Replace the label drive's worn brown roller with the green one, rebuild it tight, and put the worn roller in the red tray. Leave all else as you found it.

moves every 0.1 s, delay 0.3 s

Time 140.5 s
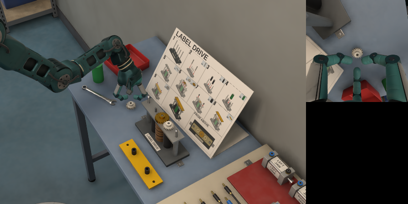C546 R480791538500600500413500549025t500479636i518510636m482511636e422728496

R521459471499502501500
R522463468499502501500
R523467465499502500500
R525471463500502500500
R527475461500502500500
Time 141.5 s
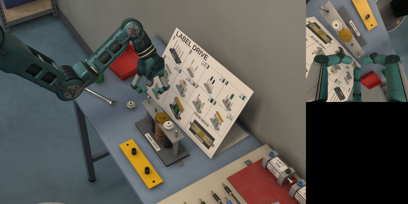C546 R502754506500600500416500555025t500479637i518510636m482510636e437725485

R516537476500502499500
R509541486
R504538495
R500531500
R499524501
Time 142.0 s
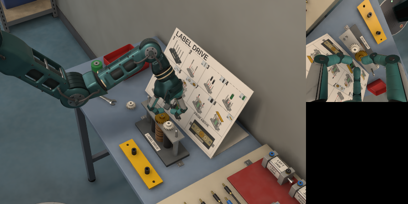C546 R514765488499600501418499557025t500479637i518510636m482510636e439725478

R500515500
R500507500
hold
hold
hold
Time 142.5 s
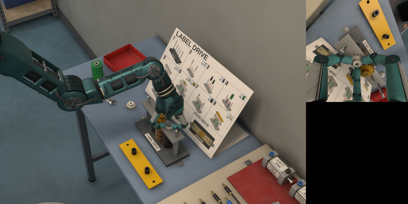C546 R515778488500600500418500557025t500479636i518510636m482510636e438726477

hold
Rt500505500i496498501m504498500
hold
Rm504498500
Rt500504500i496498500m504498500
Rt500500499i498499498m502499498
Rt500502497i495497496m505497496
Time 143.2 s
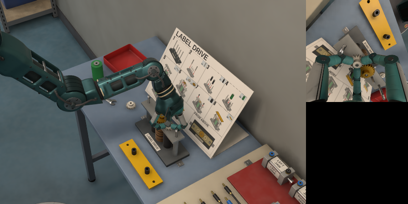C546 R514778488500600500418500557018t500483636i515509636m484509637e437726477

Rt500505496i492496494m508495494
hold
R500494499i493496496
R500484499
R499477500
R498474501
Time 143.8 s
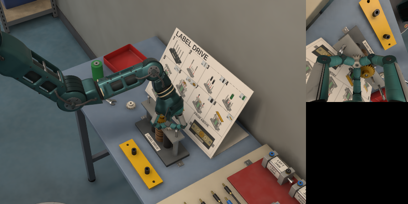C546 R514778488500600500418500557015t500484635i513508635m486508635e437726477

R490480507500497500500
R477490515500494500500
R464503522499492501500
R457511527500490501500
R454517528500488500500
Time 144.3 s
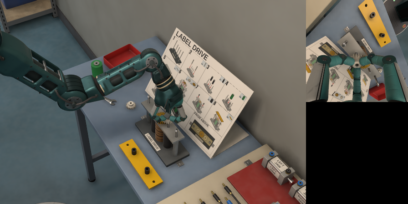C546 R512767490501600500417500555015t500484635i513508636m486508635e435728478

R455521528500486500500
R457524527500486501500
R458526526500486501500
R459528526501486500500
R459529525501485500500
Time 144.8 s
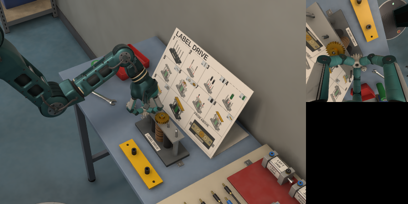C546 R489775504501600500407501537015t500484635i513508636m486508635e416736477

R460531524500486501500
R462534523500487501500
R467538521501489500500
R473540517501490500500
R481536511501493500500
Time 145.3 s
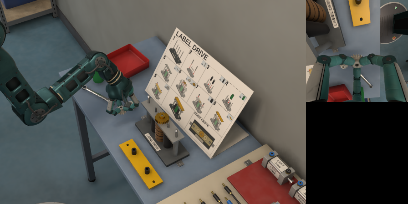C546 R468790517500600499401500512015t500484635i513508636m486508635e403739472

R491528505501496500500
R498518501
hold
R500501500
hold
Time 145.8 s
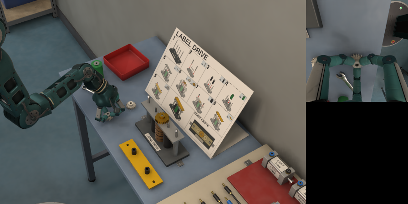C546 R457808523501600500400501498015t500484635i513508636m486508635e400739471

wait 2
Rt500502499i496497498m504497498
Rt500500501i499500500m501500500
Rt500499500i501500500m499500500
Rt500498500i502501500m498501500
Rt500497500i502501500m498501500
Rt500497500i503502500m497502500
Rt500496500i504502500m496502500
Rt500496500i504502501m496502500
Rt500496500i504502501
